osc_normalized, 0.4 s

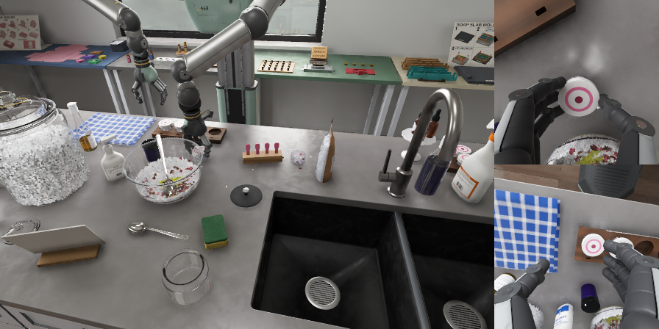R 397 -243 1057, 0 0 -100, -22 98 0, 78, tips 0 -50 145, 23 46 147, 0 46 147, -23 47 147. L 575 22 952, -6 2 -100, 49 87 -1, 54, tips 0 39 144, 23 -23 147, 0 -32 146, -23 -22 146. Base. Camera 1437 415 1597, -77 -18 -62, -21 98 -3

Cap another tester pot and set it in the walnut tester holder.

[-0.003, 0.000, 0.001, 0.000, 0.000, 0.000, -0.24, 0.000, 0.000, 0.000, 0.000, 0.000, 0.000, 0.000, 0.000, 0.000, 0.000, 0.000, 0.000, -0.008, 0.001, -0.060, -0.012, 0.004, 0.002, 0.39, 0.000, -0.001, -0.007, 0.000, -0.011, 0.001, 0.000, 0.000, 0.000, 0.000, 0.000, 0.000, 0.000, 0.000, 0.000]
